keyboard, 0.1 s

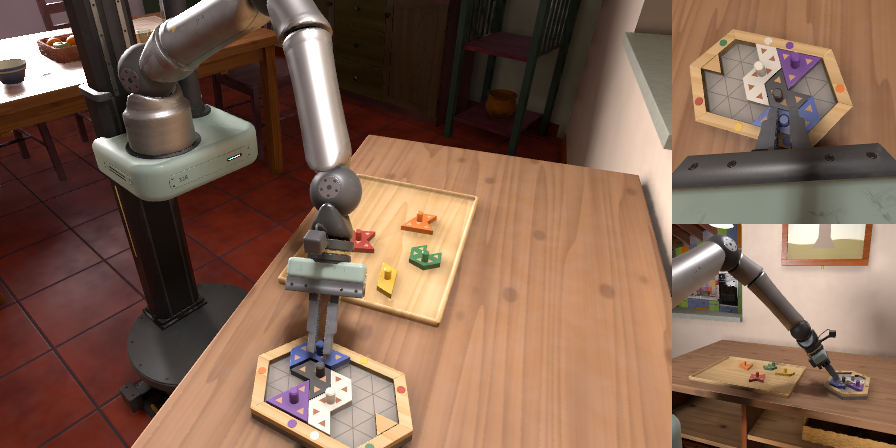R -25 545 483, -10 77 -62, -99 0 17, 12. Base. Camera 593, 0 57 82, 100 0 0

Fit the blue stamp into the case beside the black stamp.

> f1 x12
